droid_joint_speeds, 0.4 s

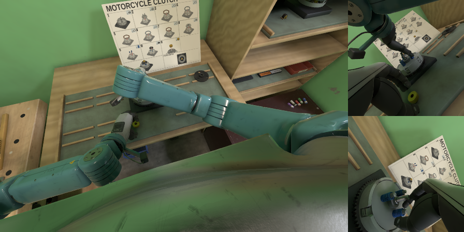R joints 46 0 -59 95 -11 -106 45, 495 -24 90, 9 -32 -94, 100 0 10, 14, tips 15 27 125, 15 68 126, 7 45 70. L joints 39 38 -85 139 -14 -87 81, 346 67 59, 26 -15 -95, -95 16 -28, 39, tips 15 -20 124, 24 -74 125, 7 -74 125. Torso joints 354. Base. Camera 113 -19 530, 44 -14 -89, -29 -96 0

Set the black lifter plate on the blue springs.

[0.04, 0.03, 0.06, 0.12, 0.03, -0.09, -0.07, 0.84, 0.000, -0.006, 0.000, 0.001, 0.003, 0.001, 0.000, -0.001, 0.003, 0.00, 0.00, 0.00, 0.00, 0.00, 0.00, 0.00, 0.60, 0.000, 0.000, 0.000, 0.000, 0.000, 0.000, 0.000, 0.000, 0.000, 0.000, 0.000, 0.000, 0.000]
